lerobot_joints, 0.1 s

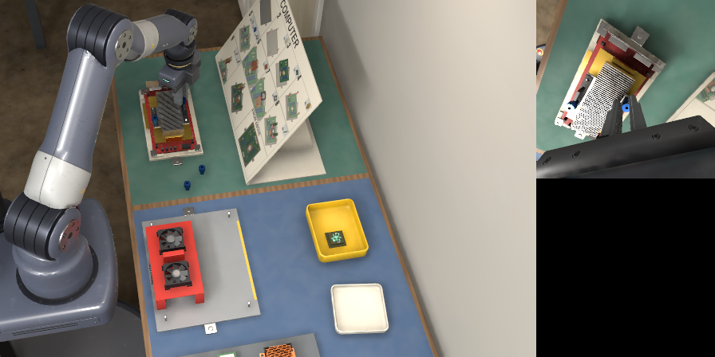R joints -53 49 72 0 59 -86, 375 425 878, 0 0 -100, 65 76 0, 13. Torso joints 484. Base. Camera 236 -845 2269, 17 57 -80, 98 -21 6
{"j1.pos": -53.3, "j2.pos": 49.1, "j3.pos": 71.9, "j4.pos": 0.2, "j5.pos": 59.1, "j6.pos": -85.9, "grip.pos": 12, "t1.pos": 484.4, "forward.pos": 0.0, "left.pos": 0.0, "turn_left.pos": 0.0}

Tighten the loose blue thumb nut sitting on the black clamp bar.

{"j1.pos": -53.2, "j2.pos": 49.3, "j3.pos": 71.5, "j4.pos": 0.0, "j5.pos": 59.1, "j6.pos": -56.9, "grip.pos": 10, "t1.pos": 484.5, "forward.pos": 0.0, "left.pos": 0.0, "turn_left.pos": 0.0}
